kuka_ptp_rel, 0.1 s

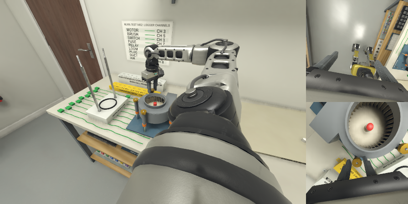R joints 59 101 -64 91 -85 85 -165, 302 -581 155, 0 0 -100, 40 92 0, 35. L joints 155 41 -111 105 -38 102 -119, 299 164 442, 0 0 -100, 0 -100 0, 110. Torso joints 407. Base. Head -66 38. Camera 75 -79 493, 32 -72 -61, -91 -41 0

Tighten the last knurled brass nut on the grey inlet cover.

R: PTP_REL {A1 -0.20, A2 0.02, A3 0.13, A4 -0.02, A5 0.05, A6 -0.05, A7 4.60}
